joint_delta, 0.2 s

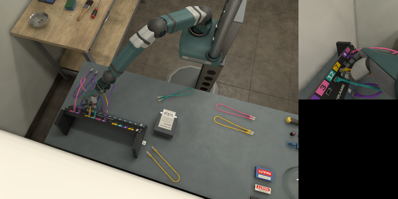R joints -52 63 60 4 67, 538 677 984, -13 74 -66, 99 8 -10, 8, tips 16 31 124, 15 65 125, 6 43 73. Torso joints 674. Base. Camera 41 933 2090, 16 -35 -93, -95 -30 -5

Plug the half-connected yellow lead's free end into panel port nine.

R503491523482490502t499499500i500500500m500501506 B500500500
